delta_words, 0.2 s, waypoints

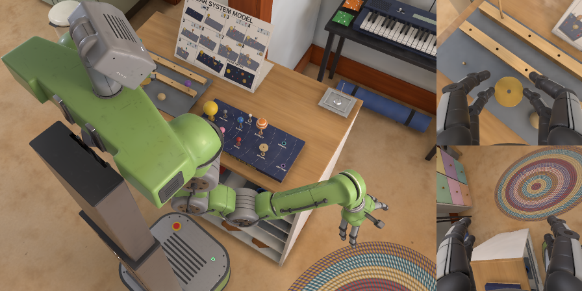R 398 1184 440, 42 91 -3, -68 29 -67, 126, tips 18 -74 147, 18 74 147, -18 74 147, -18 -74 147. L -362 1341 1173, -3 86 51, 100 0 5, 65, tips 18 41 146, 18 -40 146, -18 -35 152, -18 34 151. Base. Camera 2260, -3 85 52, 100 3 0

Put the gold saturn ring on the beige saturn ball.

R right 0 ccw 1 L right 128 up 53 near 15 cw 17 open 1t500500500i500500500m500509499r500492499 B500500500
